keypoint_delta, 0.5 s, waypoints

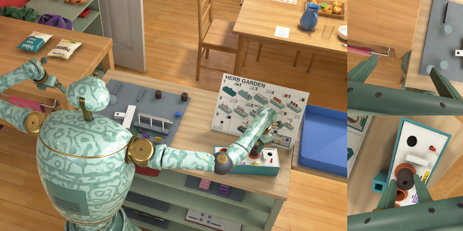R 402 1266 1040, -2 100 0, 46 1 -89, 35. L -567 1164 1315, 14 90 42, 95 0 -31, 110. Base. Camera 1391, 1 72 70, 100 -2 0

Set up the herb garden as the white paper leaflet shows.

R500502500503501494498500504 L500500499 B500500500
